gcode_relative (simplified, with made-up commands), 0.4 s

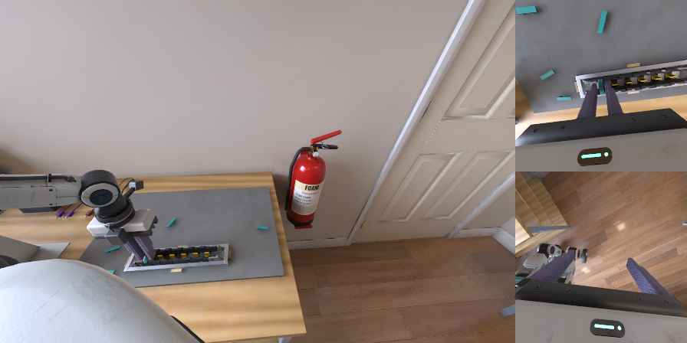R 341 -377 294, 0 0 -100, 0 -100 0, 128. L 212 465 48, 0 0 -100, 58 -81 0, 19. Base. Head 31 37. Camera 144 45 560, 68 42 -60, 52 -85 0

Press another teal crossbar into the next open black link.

T2 G91 G1 X0.6 Y0.4 Z17.5 A0.0 B0.1 C-0.5 S24.0
